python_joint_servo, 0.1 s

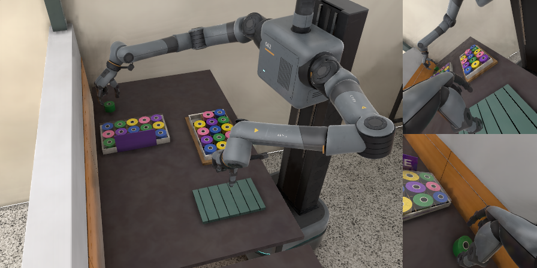R joints 36 58 -26 70 70 -56 -7, 684 -456 70, -1 1 -100, 98 21 -1, 41, tips 17 7 124, 27 85 125, 6 44 75, -13 40 67. L joints 47 87 -53 121 120 -60 -62, 448 213 103, 0 0 -100, 10 99 0, 41, tips 17 -7 124, 27 -85 125, 6 -44 74, -13 -40 66. Torso joints 608. Base. Camera 876 942 997, -32 -69 -65, -90 43 -1
right.servo_j([0.637, 1.019, -0.459, 1.217, 1.222, -0.983, -0.130])
right.gripper.move(0.041)
right.move_thumb(0.017, 0.007, 0.124)
right.move_index(0.027, 0.085, 0.125)
right.move_middle(0.006, 0.044, 0.075)
right.move_ring(-0.013, 0.040, 0.067)
left.servo_j([0.812, 1.519, -0.928, 2.114, 2.098, -1.040, -1.079])
left.gripper.move(0.041)
left.move_thumb(0.017, -0.007, 0.124)
left.move_index(0.027, -0.085, 0.125)
left.move_middle(0.006, -0.044, 0.074)
left.move_ring(-0.013, -0.040, 0.066)
torso.move(0.608)
base.move(0.000, 0.000, 0.000)

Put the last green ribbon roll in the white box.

right.servo_j([0.666, 0.998, -0.466, 1.147, 1.228, -0.970, -0.175])
right.move_middle(0.006, 0.044, 0.074)
left.servo_j([0.812, 1.519, -0.927, 2.114, 2.099, -1.041, -1.079])
left.move_thumb(0.017, -0.008, 0.124)
left.move_ring(-0.013, -0.041, 0.066)
